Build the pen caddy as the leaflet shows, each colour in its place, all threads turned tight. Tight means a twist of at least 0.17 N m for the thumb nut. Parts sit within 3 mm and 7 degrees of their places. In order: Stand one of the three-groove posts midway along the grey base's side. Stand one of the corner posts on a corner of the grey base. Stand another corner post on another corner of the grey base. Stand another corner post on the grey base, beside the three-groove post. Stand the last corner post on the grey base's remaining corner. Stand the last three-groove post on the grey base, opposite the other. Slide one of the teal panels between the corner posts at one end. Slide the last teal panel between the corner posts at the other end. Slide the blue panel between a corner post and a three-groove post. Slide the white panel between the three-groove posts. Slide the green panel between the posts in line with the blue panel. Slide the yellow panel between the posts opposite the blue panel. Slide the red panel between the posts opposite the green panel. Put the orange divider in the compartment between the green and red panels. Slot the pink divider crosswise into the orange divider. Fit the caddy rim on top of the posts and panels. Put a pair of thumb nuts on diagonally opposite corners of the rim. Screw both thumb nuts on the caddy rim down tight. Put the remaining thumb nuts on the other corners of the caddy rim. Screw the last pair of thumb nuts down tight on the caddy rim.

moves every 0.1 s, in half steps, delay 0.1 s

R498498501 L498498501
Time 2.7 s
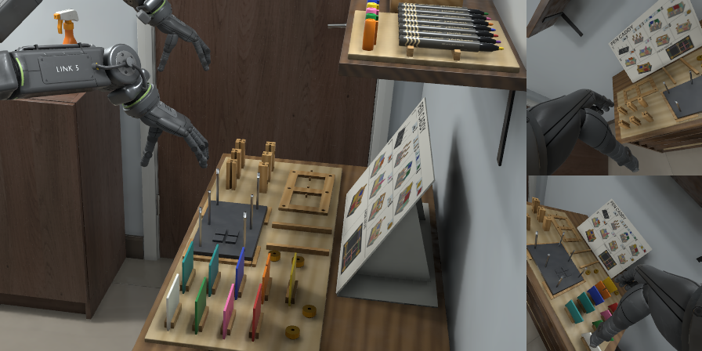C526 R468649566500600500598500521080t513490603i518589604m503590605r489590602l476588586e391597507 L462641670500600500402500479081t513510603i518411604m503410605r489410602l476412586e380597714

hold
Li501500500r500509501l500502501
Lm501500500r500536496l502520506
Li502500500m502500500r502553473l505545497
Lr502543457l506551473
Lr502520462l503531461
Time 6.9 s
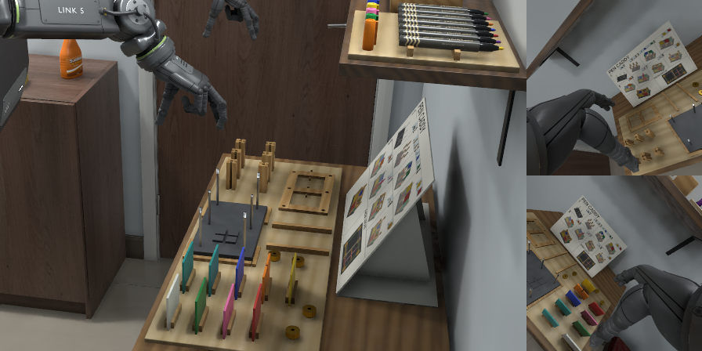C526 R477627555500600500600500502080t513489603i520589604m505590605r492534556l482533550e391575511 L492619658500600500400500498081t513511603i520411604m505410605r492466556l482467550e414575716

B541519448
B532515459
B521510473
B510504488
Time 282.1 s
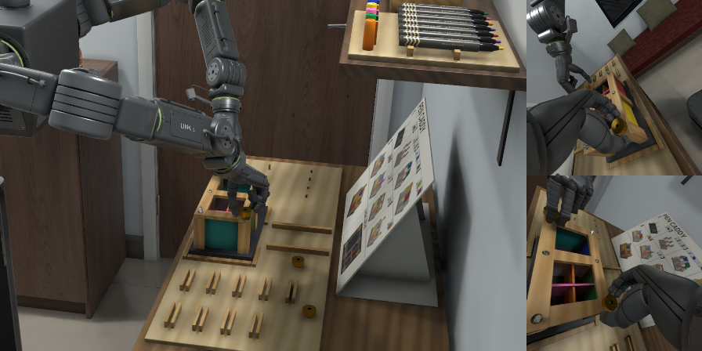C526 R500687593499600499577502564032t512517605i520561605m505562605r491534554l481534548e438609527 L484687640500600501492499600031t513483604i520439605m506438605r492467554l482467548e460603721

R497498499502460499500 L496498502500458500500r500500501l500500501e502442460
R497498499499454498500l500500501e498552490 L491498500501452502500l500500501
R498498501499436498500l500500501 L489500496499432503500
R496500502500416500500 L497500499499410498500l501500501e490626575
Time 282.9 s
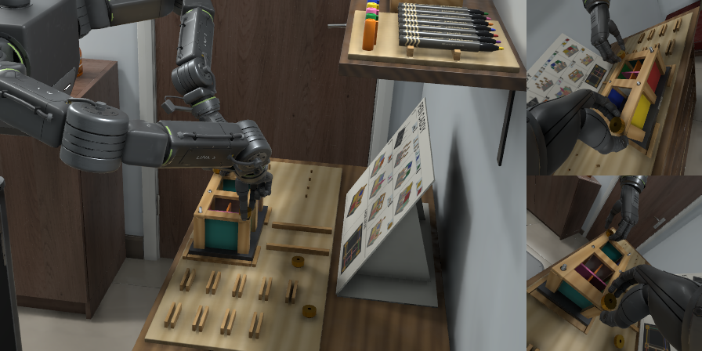C526 R500687592500600497505503600031t512517605i520561605m505562605r491534555l482534550e441623529 L484688641498600502418497558032t513483604i520438605m506439605r492467555l482467550e460612724

R496500502503420501500t500506500i500495500m500495500 L501498497498416496500t500496500i500504500m500505500e531516442
R496500502502454499500t500502499m500499499 L497500499499452498500t500497500i500504500m500504500
Rt501508498i500495499m500497499r500500499l500500499 L496498502501478497500t500501500i500504500
R496498502t501515496i499493498m500494498r500500497l500500498 Lt501497499i499500500m500501499
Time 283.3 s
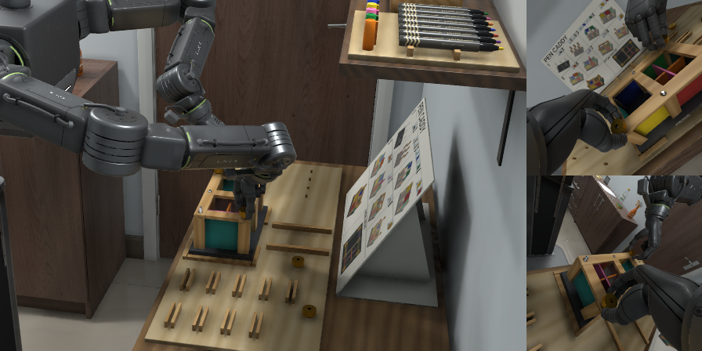C526 R500687592500600500465500594022t513522605i520556606m505556605r491534555l482533550e447628538 L484687640499600500402499517023t512479604i520443605m506444605r492467555l482467550e465617716

Rt501516495i499492498 Lt501491498i499501499m499504498r500499498l500500498
Rt501517495m500494498l501500498 L497500499t501488498i499503499m499505498r500500497
Ri499492498r500500498l501500498 Lt501489498
R496498502498504501500r500500498 L498500501500504500500t501488497i500505499m500507498r500500498l500500498
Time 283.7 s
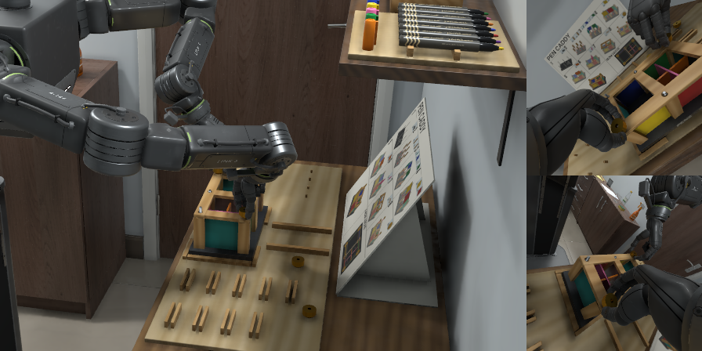C526 R500687592500600500463500593018t513524604i520555605m505554605r492534553l483533548e447629539 L484687640500600500401500514020t512477604i519445605m505445605r492466553l482467548e465617715

R497498503498522501500i499493498m500495498r500500498l500500498 L498500501500524500500t502488497i500506499r500500498
R497498503500548500500t500515495i499494498m500496498r500500498l500500498e479490468 L498500501498552501500t502487497m500507498r500500498l501499498e480484533
R496498502500584500500t500514496r500500498 L498500501499590503500r500500498l501499498
R498498501500612500500t501513496i499495498m500497499r500500498l500501498 L497500499500618500500t501486496r500500498e468456550
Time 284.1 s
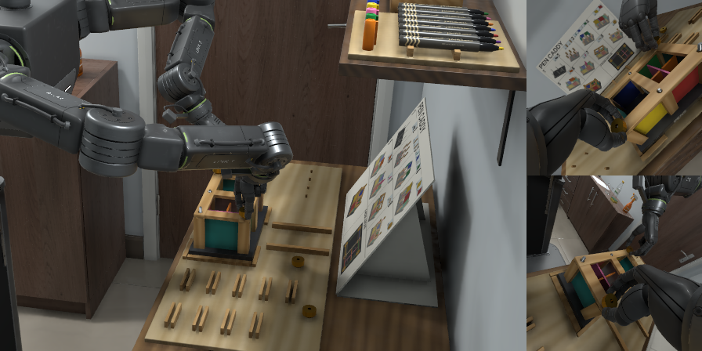C526 R500688592500600499477501597018t512523604i520554605m505554604r492534550l482533545e446628537 L484688640499600500405499531018t513477604i520446605m505446605r492467551l482466546e464616717

R498498501500620500500t502514496r500501498 L496500500500628500500t501486496i499506498m500507497r500499498l500500498
R498498501502614499500t503515496m500496499e469444457 L496500500498624501500t501485495m500508497
R498498501504602498500t503516495i499493498m500495498r500501499l500501499 L494500501496612502500e504386446
R497498503505582498500t503517495r500501499 L500498500496586500500i498507498m500510496r499499499l500499499e510400434
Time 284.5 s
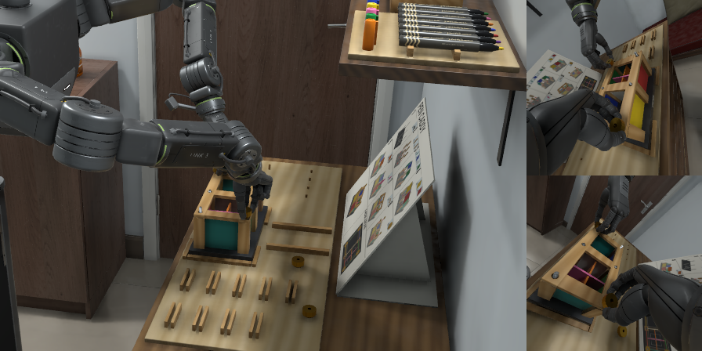C526 R500688592499600497534503594018t512524604i520555605m505554604r492534548l482534544e439622527 L484688640498600502440497580018t512476604i520445605m504445605r492466549l482466544e460607723

R497496503504562498500e497462499 L506496499497562497500e508458464
R497496503502550499500i498493498r500501499l500501499 L506496499496548495500m501513495
R497498503502546499500t503516495 L502496499497548497500t500485495m501511496r500499499
R500498504500544500500 L501496502498548501500t498483495m500508497e496594546
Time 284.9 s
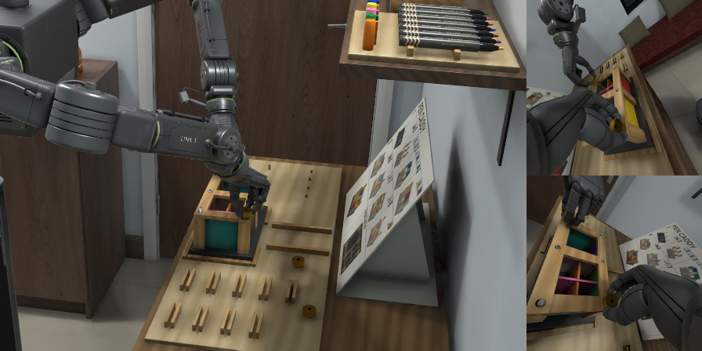C526 R500688592499600499571501571018t511524604i520555605m505555604r492536547l482535543e438614526 L484688640500600501482499598018t515477604i519447604m505447605r491465548l482465543e461597717

R499498503500544500500 L499496503498548501500
R497498503500564500500 L498496501500568500500
R499498503500594500500t505516495 L498498501500602500500t497484495i499506498
R501498502500622500500e530530532 L498498501500630500500t496486496e536566444
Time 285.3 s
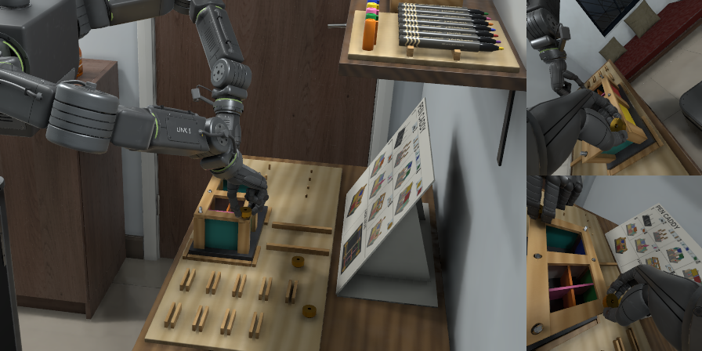C526 R499688592498600499588502547018t510524604i520554605m505555604r492536547l482535542e438614526 L484688640500600501514498599017t515476604i519446605m505446605r492464547l482465543e460611723

R501498502501638497500t506515496m500493498e547524556 L498496501499648503500t496487496m500507497e546544413
R501498502500630496500t503507498i499497499m500497499e554502570 L497496499497640503500t498494498i500503499m500504498e547522400
R499498503498610496500t499500500i499500500m500501500 L497496499497618503500t501500500i500501500m500501500e539504406
R498496501498562496500t499499500i500501500m500502500 L497496499499566503500t501501500i500499500m500499500
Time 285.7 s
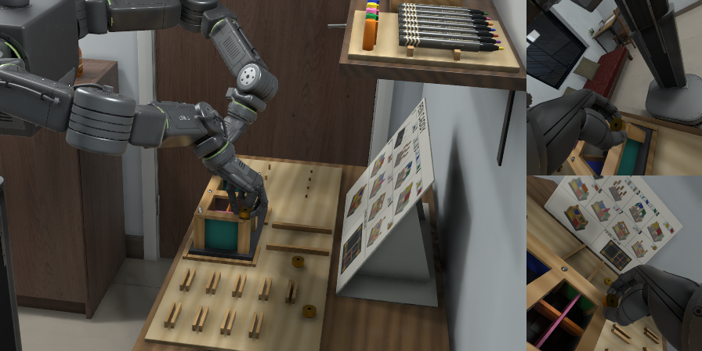C526 R500688593499600501597502478019t511523604i520555605m505555604r492536547l482535542e443618532 L484688640501600501579499561018t515476604i520445605m504445605r492464547l482465543e466619713

R498496501497508499500t500499500i500502500m500502500 L497496499501508502500t500502500i499499500
R497496499498450501500t501499500i501503500m500503500 L496494502503446501500t499502500i499498500m500498500
R497494499498406501500t501498500i500504500m500504500e463482448 L496494502502398499500t499503500i500497500m500497500e470478569
R496494500500376500500t501497499m500502500 L496494502500368500500t498504500i500495500m500495500r500502502l500501501
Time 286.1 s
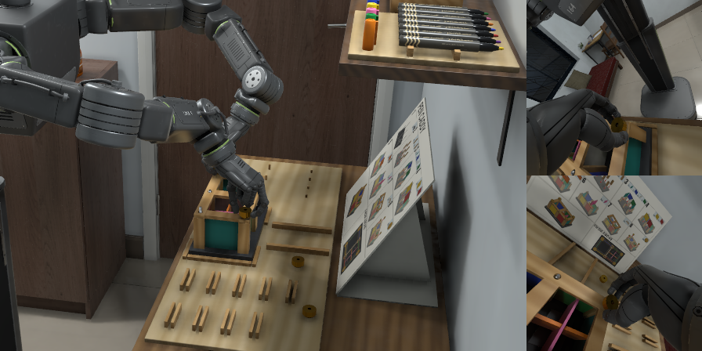C526 R500687593499600500597501476024t510521604i520557605m505558604r492536547l482535542e446617535 L484687640500600501580499560023t515478604i519442605m504443605r492464547l482465543e468618708

R496496500500362500500i500502500e460464455 L496496502500352500500i500497500m501496500r500502505l500502504e460448575
R497496499502378499500t500498500r500500501l500500501 L496494500496368502500t498503500i500499500r500501505l500501503
R501494497503408497500t501498500i500501500m500501500r500499503l500499503 L495494498494402501500r500500503l500501502
R501494497503436497500t501499501m500501501l501498505 L497494497496432500500r500500502l500500501e490440498
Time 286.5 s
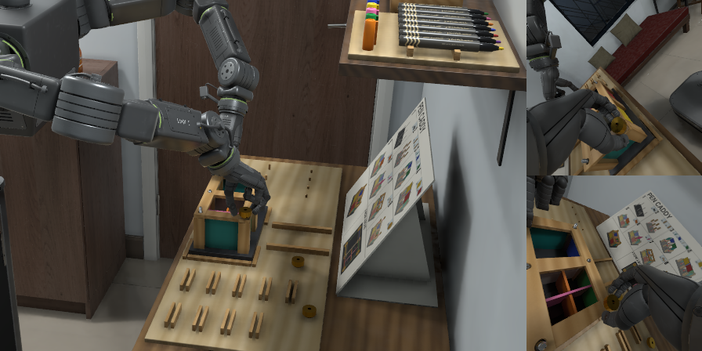C526 R499687593498600499589503545029t511518604i520560605m505560604r492536547l481535543e439612528 L484687641500600502516498599031t514482604i520439605m505439606r492466552l482466546e462611721

R502496499504452498500t502499501r500499505l500499503 L497498497498448501500r500500502l500500501
R502498499502458499500i500501500m501501500l500499504 L497498499500454500500l500500501
R500498500502460499500t501500500r500500503l500499503 L498498501500456500500r500500502l500500501e503422448
R497498499499460498500 L496498502500458500500r500500502l500500501e501444462
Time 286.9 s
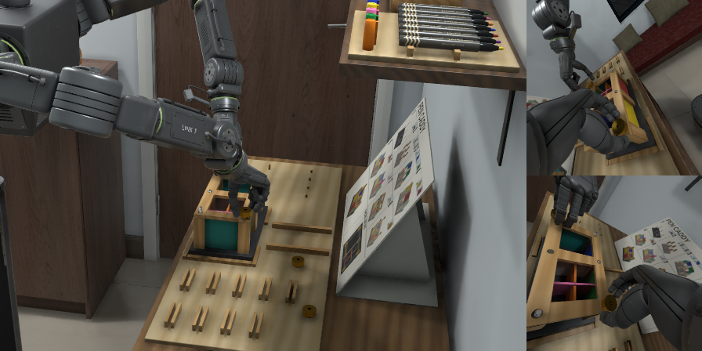C526 R500687593499600500575501567031t512517605i520561605m505561605r492534552l482534547e439609527 L484687640500600501488499599031t513483604i520439605m505439606r492466554l482467547e461600719

R497498499499450498500r500500502e497560488 L488500499501448502500l501500501
R498498501500430500500 L490500498501428502500l501500501
R496500502500412500500 L500498500499404498500l501501502e490626575
R497500503502392499500r500499501 L510496502498382495500l500500501
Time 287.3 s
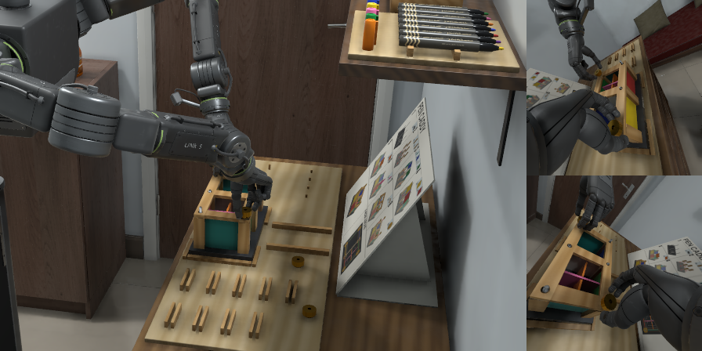C526 R500687592499600498548502588031t513517604i520561605m506561605r492534555l482533549e438615526 L482688640497600502456496589031t513483604i520439605m505439606r492466555l482467548e460599719

R496500502502376499500t500501500 L511496504498364495500i500501500m500502499l500500501
R496502502504380500500t500505500i500496500m500496500 L507496501498368495500t500496500i500505500m500506499e530564456
R496500502504396500500 L504498498498388495500m500505500e535534442
R496500502503444501500t500505500i500496500m500496500 L499498498499440494500i500505500m500504500
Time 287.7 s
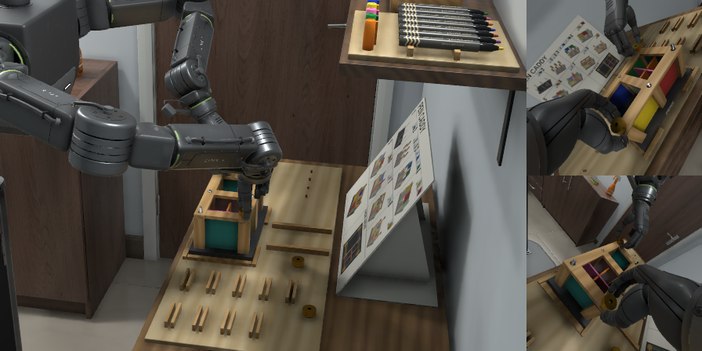C526 R500687593500600499486501599027t513520604i520559605m506559605r492534555l482533549e443626532 L484687640498600500408498539026t513481604i520442605m505443605r492466556l482467550e461615722

R496498502500500500500t500504500i500496500m500496500 L497500499500500496500t499497500i500504500m500503500e504492489
R496498500497556499500t500500499i500498501m500498501 L496500500502560499500t500501500i501500500m499500500e483478530
R496498500497600499500t500505499i500499500m499499500 L496500502501606502500t500495499i500502499m500502499r500500499
R497498499499618498500t501512497i499497499m499497499r500500498l501500498e454462437 L496500502501626502500t501488497i499505498m500505498r500500497l500500498e470446544
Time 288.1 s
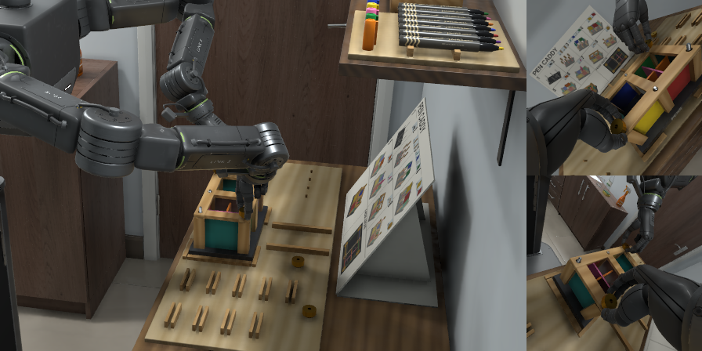C526 R500688593499600498487502599022t512521604i520556606m506556605r492533555l482533549e445627535 L484688640499600501408499540022t513480604i520445605m505445605r492466556l482467550e463615719

R498498501502616499500t502518495i499493498m499494497 L496498500498626501500t501484496i499508498m500508497
R496496502504608498500t503516495i499493498r500500497e479434472 L493498499496618502500i499508498l501500498e502386455
R495496504505588498500t503517495i499491497m500493497l501500498 L497496499496596500500i499509498m500510497r500500498l501499498e509380428
R495496504505568498500m500494498r500500498 L504494500494570496500t504487496r500500498
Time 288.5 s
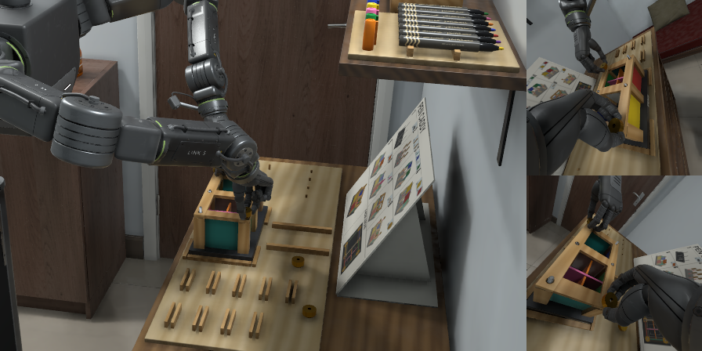C526 R500688592499600497550503587016t512525604i520555605m505553604r492533553l483533548e438620526 L483688640497600503457496590016t510475603i520447604m505444605r492466553l482467548e460605722

R495496504504552498500r500500498l500500498e501472502 L509492500495552494500t505487496m500512496r500500498l500500498e503504497
R495496504502546499500r500500498l500500498 L507494501496546495500t502486496m500511496r500500498l500500498e499556531
R496496506500544500500t505515496m500494498r500500498 L503494503497548499500t499486496m500509497r500500498
R496496506500544500500t506515496r500500498l500501498 L502494504498548501500t496487497i499504499m500507498r500500498l500500498
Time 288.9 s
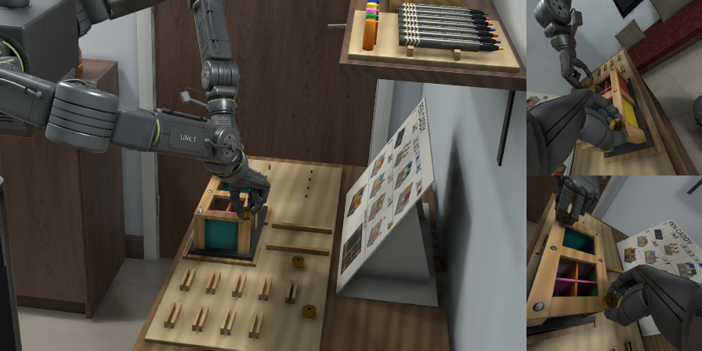C526 R500688592499600500574501567016t509525604i520555605m504554604r492533550l483533545e438613526 L484688640500600501487499599016t517476604i520448605m505447605r492466550l482466545e461599718

R495498504498556501500t507514496r500501498 L501494502498560501500t494490497i499503499m500506498r500499498
R497498503498584501500i499493498m501495498 L501496502500590500500t493492498i499503499m500505498l500499499e516574491
R498498505499614498500t508512496l500501499 L501496502500622500500t493494498i499502499m500504498
R498496505499634498500t507512497r499501499e541530547 L500496500498644501500t493495498r500499499e542554424
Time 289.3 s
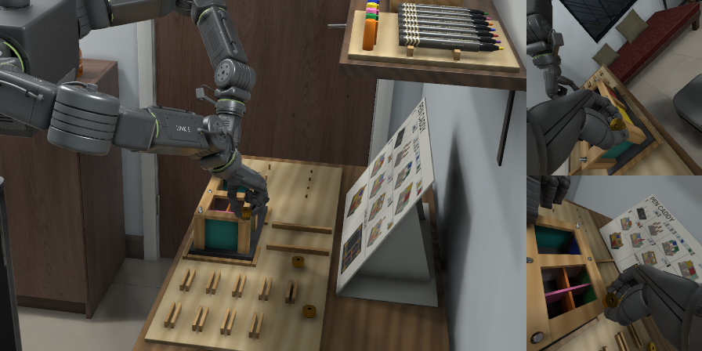C526 R500688592498600500590502544017t510525604i520556605m504554604r492534548l482534544e438615526 L484688640500600502518498598017t517476604i521447605m505446606r492466548l482466544e461611722

R500496504500634496500t504507499i499495499m500496499e552512566 L500494500496642502500t496497500i499502500m500503499r500499500
R500496504498616496500t500501500i500499500m500499500r500500501l500499500e553496573 L500494500497624503500t501499500i500501500m500501500r500501500e540516405
R500496504498578496500t499500500i500501500m499501500r501499501 L500494500497584503500t502500500i501500500m500499500r500501500l500501500e526494427
R500496504497522497500t500500499i500502500m500502500 L500494500499524503500t501501500i500499500m500499500
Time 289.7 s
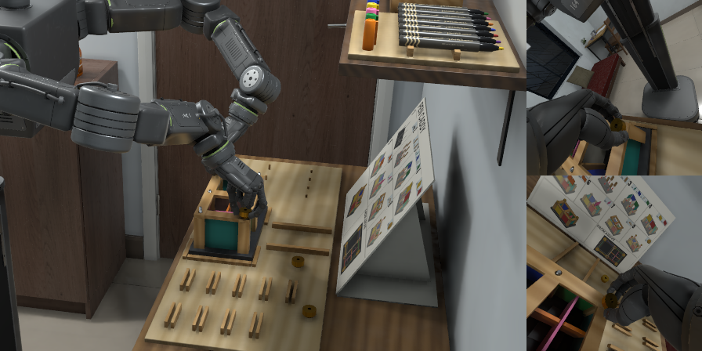C526 R500688592499600501595502468019t508523604i521556605m505554605r492534548l482534543e444617534 L484688640501600501585499553020t517478605i521445606m505445606r492466548l482465543e467618710

R497496503497466499500t502499500i500503500m500503500 L498496501500464500500t500502500i500498500m500498500
R496494502498416501500t502499500i500504500m500503500e466486454 L496496502502410499500t499502500i499498500m500497500
R497494499500384500500t503495500i500504500m500505500r500500501l500500502e457478443 L496496502502374499500t498505500i499494500m500494500r500500502l500500501e462480585
R497496499500366500500t503495500r499499502l500499503 L498494501500356500500t497503500r500499504l500500503
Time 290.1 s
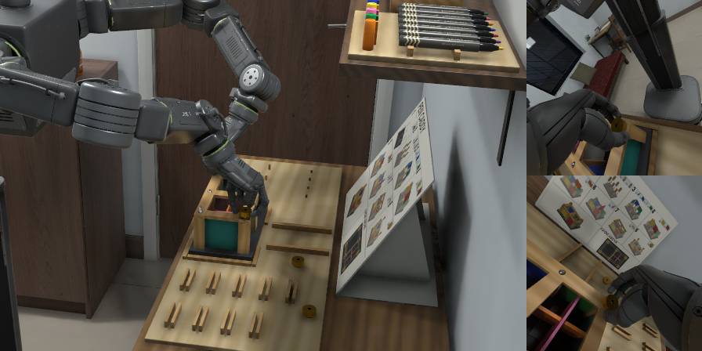C526 R500688593499600500599501487025t509521604i521559605m505558605r493534549l482533543e445616534 L484688640501600501572499569025t517480605i521443606m505442606r492466548l482466543e467616710

R497494499502370499500t502497500r499501504l500499505 L497494499498362501500t497502500r500500504l500501502e465440558
R499496498503398497500r499500504 L497494497496392500500i500499500m500500499l501501504
R501494497503430497500t501500500r500500502 L497496497496424500500t498501500r500500502
R503496497503450497500i499500500r500500502l501500501 L497496499496446500500l500500503
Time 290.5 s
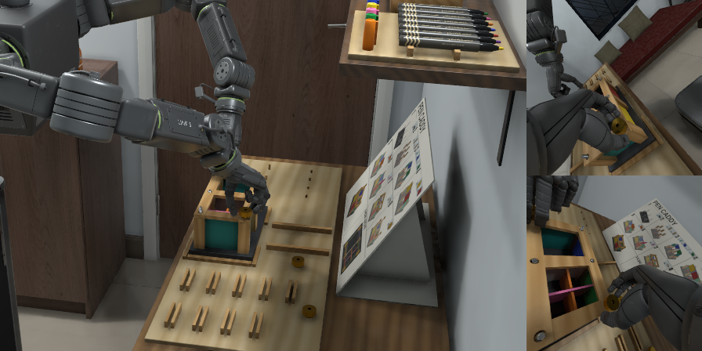C526 R499687593498600499586502552031t512517604i521561605m505561605r492534553l482532548e439611527 L484687640500600502509498600031t514482605i520438606m505438605r492466552l482467547e461608721

R502498499502458499500r500500502l501500501 L497498499498454501500r500500502e500430467
R500496500502460499500 L496498502500456500500e503420448
R498498501499462498500l500500501 L496498502500458500500r499500502l500500501e501434453
R497498499499458498500e499540492 L492498501501456502500
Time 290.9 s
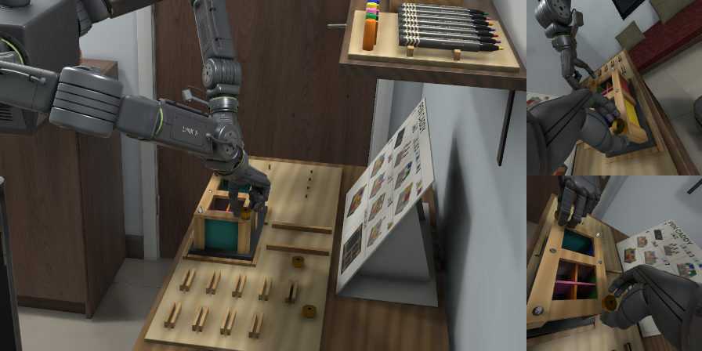C526 R500687593499600500570501571031t512517604i520561605m505561605r492534555l483532549e439609528 L485687640500600501481499598032t513483605i520438606m505439605r492466554l482467549e461597717

R498498501499440498500e496576486 L490500498501440502500r500500501
R498498501500422500500 L495500498500416500500e489622582
R498500501500402500500 L504498500498392496500
R496500502503384501500 L513494505499370494500
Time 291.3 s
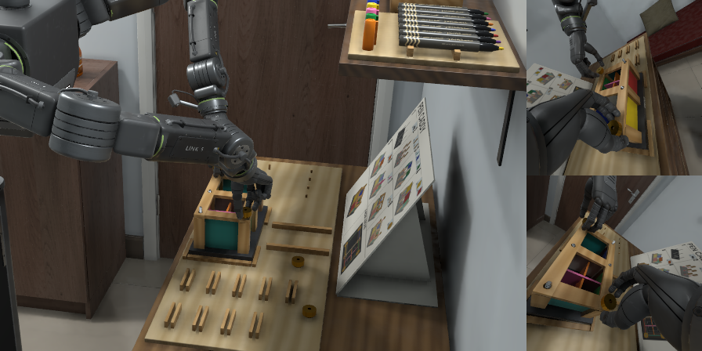C526 R500687592499600498542502591032t512517604i520561605m505561605r492534555l482532550e438617526 L482688640497600502449497586032t513483605i520438606m505439605r492466555l482467550e460601720

R496502502503376501500t500504500i500497500m501497500 L511496504498364495500t500496500i500505500m500504500e524574471
R496502502504386500500t500505500i500496500m501496500 L504496500498378495500t500494500i500507500m500505500e533546448
R496500502504410500500i500496500 L501498497498404495500i500507500m500505500e534522439
R496498502502444499500t500504500i500496500m500496500 L497498499500442496500i500502500m500502500
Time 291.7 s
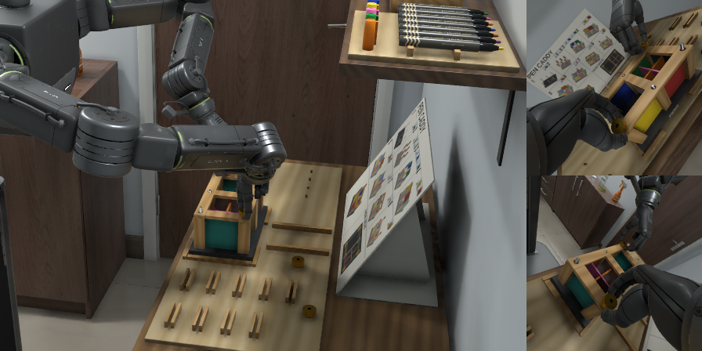C526 R500688593499600499479501598025t512521604i520558605m506558605r492534555l482532550e444627534 L484687640498600500405498532024t513479605i520443606m505443605r492466555l482467550e462616721

Rt500504500i500496500m500496500 L497498499501472497500t501495499i499503499m500501500
R496498502t500503499i501500500m499500500 Lt501488496i499506498m500504498r500500498l501500498
Rt501510497i500498499m500498499r500500498l500501499 Lt501488497
Rt502517495i499495498m500495498l501500498 Lt501491498i499504499m500503499r500500498
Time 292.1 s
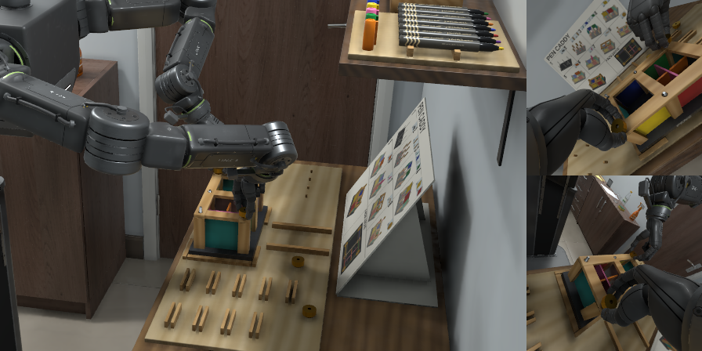C526 R500687593500600499462500593022t513521604i520556605m505556605r492534555l482532550e447628539 L484687640500600500401500514019t512477604i520446605m505445604r492466554l482467549e465617715

Ri499494498m500494498r500500497l501500498 Lt501489497i499505498m500503499r500500498l501500498
R496498502500516500500t501517495i499493498m499493498l501500498 L498500501500516500500t502487496i499506498r500500498
R498498501502540499500r500500498l500500498 L498500501500540500500r500500498l500500498
R498500501502574499500r500500498l500500498e465488448 L498500501500578500500r500500498l500500498e472476550
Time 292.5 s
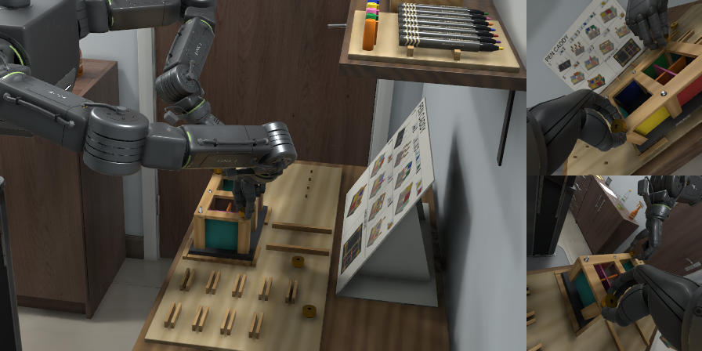C526 R500688592500600499466501594018t513523604i520555604m505554604r492534552l483533547e447628539 L484688640499600500402499518019t512477604i520446605m505445604r492466552l483467547e465617715

R498500501499606498500m500494498r500500498l500500498 L498500501500612500500t501486496m500504498r500500498
R498498501500620500500r500500498 L496500502500628500500t501484495i499507498m500505498r500500498l500500498e470444540
R498498501502620499500 L496500502498628501500r500500498
R498498501504610498500r500501498l500501499e479432472 L496500500496618502500i499508498l500499499e493440494
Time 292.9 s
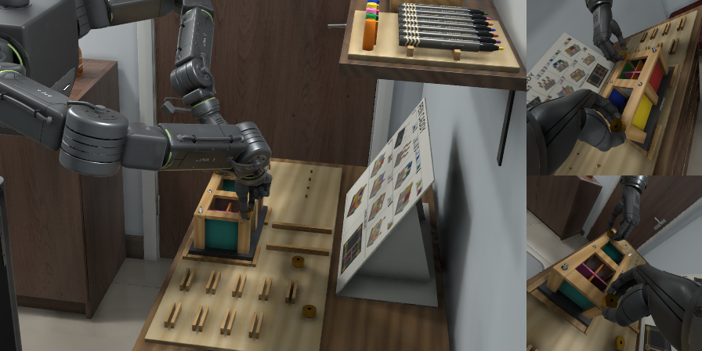C526 R500688592500600498522502598018t512524604i520555604m505554604r492533550l482533545e441625529 L484688640499600502429498571018t512476604i520445605m505445604r492466549l482467545e460612723

R498498501505588498500 L500498500496594500500t503486496m500507498r499499498l500499499e509386428
R496498502504566498500 L504496500495568498500
R496498502504550498500e501476502 L507496501496550495500e506478480
R498498501502544499500r500501499l500501499 L506496499498542496500
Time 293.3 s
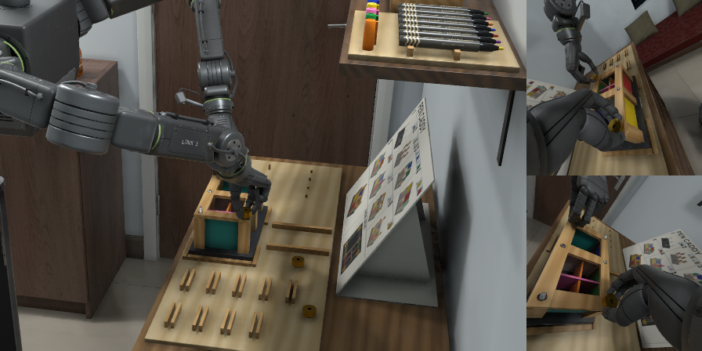C526 R500688592500600499565501576018t512524604i520555604m505554605r492534548l482534544e438615526 L483688640499600501475499597018t512476604i520447605m505444605r491465548l482466543e460597717

R499498503501542502500 L502496499499542498500e496584546
R501498502501540502500 L501496502500544500500
R499498503500544500500 L501498502500548500500
R498500501500570500500 L501498502501576502500t496485496m500505498r500499499l500499500
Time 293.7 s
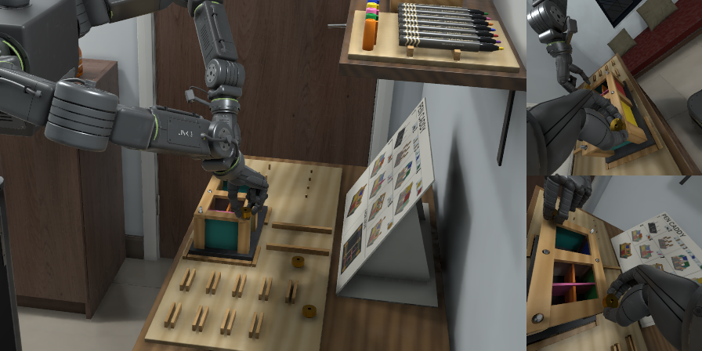C526 R500688592499600500581501559018t511524604i520555604m505555605r492535547l482535543e437613525 L484688640500600501498499600017t516476604i520446605m505446604r491465547l482466543e460606722

R499500503500602500500e520528520 L500498500501608502500
R501498502499628498500t505515495i499493498m500492496r499501499 L500498500499636503500t495487496
R503498501499638498500t504512497i499494499m500493498e552518562 L499496498497648503500t495490497i499507498m500505498e546538409
R502498499498624496500t501505499i499498499m500497499r500501500e555502572 L499496498497632503500t499497499i499503499m500502499
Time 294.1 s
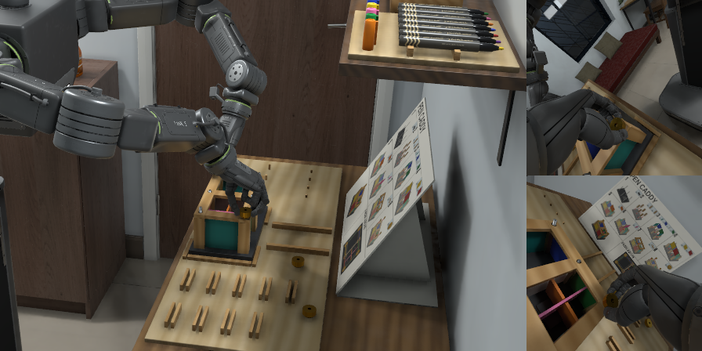C526 R499688593498600500600502507018t511525604i520555605m505555604r492536547l482535543e440617528 L484688641501600502554498584017t516475604i520445605m505444605r491464547l482465543e463617719

R500498500498598496500t499500500i500501500m500501501r501499501 L498496496497606503500t501501500i499500500m500501500e535494412
R498496501499546498500t500500499i500502500m500502500 L497496497499548503500t501502500i500499500m500499500
R497496499499490498500t501500499i500503500m500503500 L497496499501490502500t500502500i500499500
R497496499498434501500t501499500i500503500m500503500 L496494500503430501500t499502500i500498500m500498500
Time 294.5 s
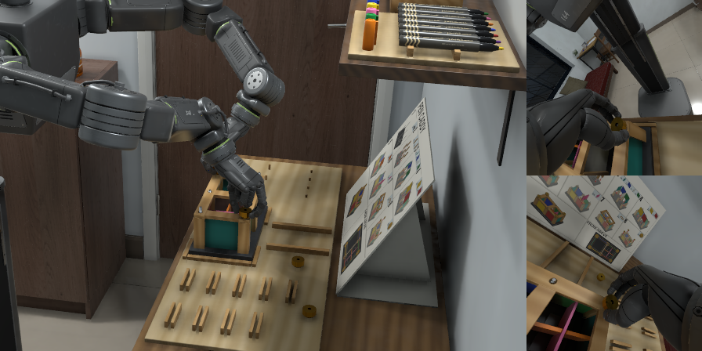C526 R500688593500600501592500461022t509522604i520556604m505556605r492535548l482535543e446618537 L484688640500600500588500547021t517477604i521443606m505443605r491464547l482465543e469618706

R496496500498394501500t501498500i500504500m500504500e460476446 L496494502502386499500t499504500i500496500m500496500e465478577
R496496500500370500500i500501500 L496494502500362500500m500497500
R496496500500364500500e464458459 L496496502498354501500t498503500r500501503l500501502e458442572
R497494499502386499500t501498500i500500501r500500502l500500501 L496494500496380502500t497502500m500499500l501502503
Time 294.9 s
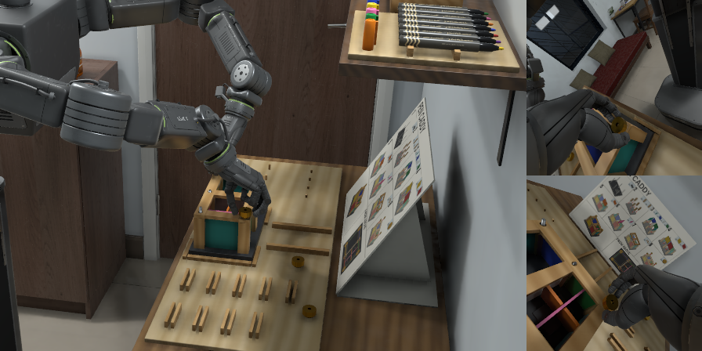C526 R500688593498600499598502517027t510520604i520559604m505560605r492535548l482535543e441615530 L485687641501600502546498589029t516481604i521439606m505440605r491464547l482465543e464615716

R501492497503418497500i500502500l501498502 L495494498496412500500r500501506l501501505
R503494497503444497500i500502500m501501500r499499505l500499504 L495496498496440500500t498501500l500500503
R502496499504458498500t501499500i500502500l500499503 L497498499498454501500l500500503
R500498500502462499500t501499501r499500502 L497498499500458500500r500500502
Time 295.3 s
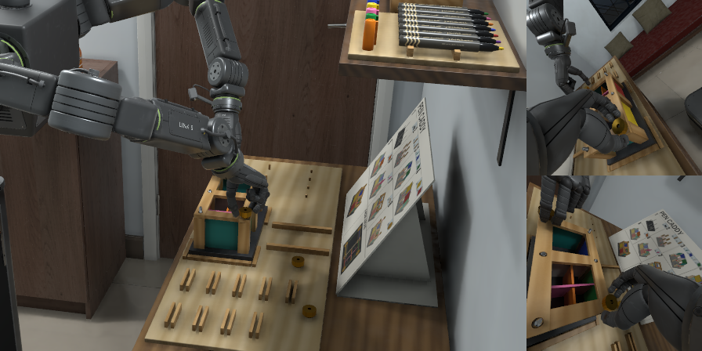C526 R500687593499600499580501560030t511518604i520561605m505561605r492534552l482533546e438610527 L484687640500600500496500600031t514482604i521439606m505439605r491466553l482467548e460605721

R500498500502464499500r500500502l500500501 L498498501500460500500e504422446
R498498501500462500500l500500501 L495498502500460500500l500500501e502446460
R497498499500454500500l500500501e498550490 L491500500501454502500r500500501
R498498501499436498500r500500502l500500501e498578490 L490500498501434502500e498534529
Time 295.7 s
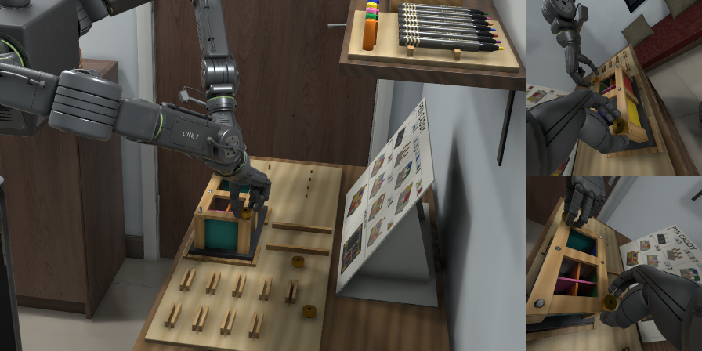C526 R500687593499600500565501576032t512517605i520561605m506562605r492534554l482533548e438610527 L484687640500600501474499597031t513482604i521439606m505439605r492466554l482467549e460593715

R498500501500418500500l501500501 L499500498499410498500e490628575
R496500502502396499500l501500501 L506496499498386495500
R496500502502378499500 L511496504498366495500
R497500503504376500500t500506499i500496500m500496500l500500501 L510496507498366495500t499496500i499507499m500504500e526572466
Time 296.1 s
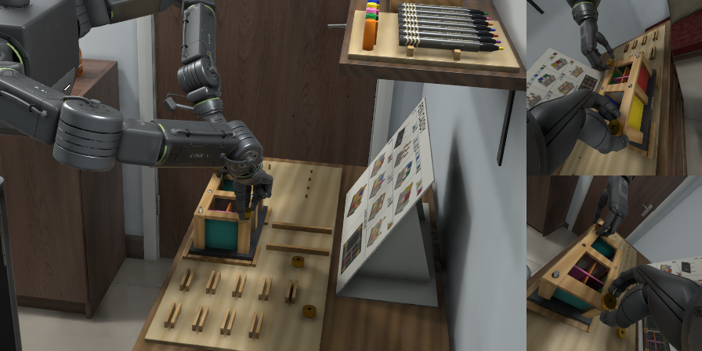C526 R500687592499600498524502597032t512517605i520561605m506562605r492534556l482533549e439621527 L483688640498600502431497572031t513482604i521439606m505439605r492466555l482467550e460608723

R496500502504392500500 L503498501498382495500e536538444
Rt500505500i500496500m500496500 L499498498498428496500i499506500m500504501
R496500500502488499500t500503500i500496500m500496500 L497498499501488497500t500496500m500504500e507498486
R496500502499546498500t500499500i500501500m500501500e482490471 L497498499502548499500t501498500i500501500m500501500
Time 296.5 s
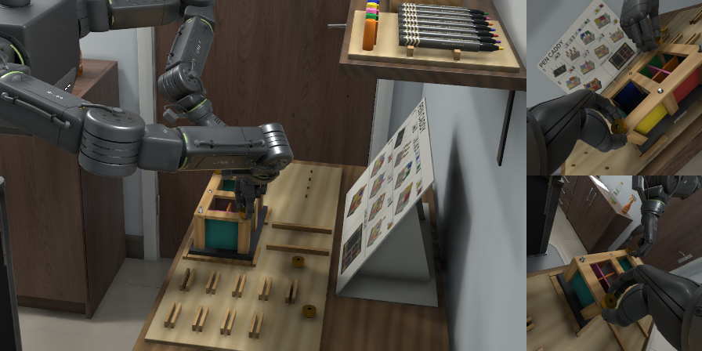C526 R500687592500600500471500596023t512522604i520557605m506557605r492534556l482533550e446628537 L484688640499600499403499523023t512480604i520445605m505443605r492466555l482467550e464617718

R496500502497592499500t501505499i499499500m500499500r500500499 L496500502500600500500t501492499i500502499m500502499r500500499l501500499
R498498501500616500500t501511497i499496499m500496498r500500497l500500498 L496500502500624500500t501490497i500504498m500503498r500500498l501500498e469448543
R498498501502620499500t502516495i499493498m499493497l501500498e464446450 L496500502498628501500t500489497i499505498m500504498
R496496502502614499500t503515495i499493498 L496498500496624502500t500489497i499507498m500505498r500500498l501500498e499388463
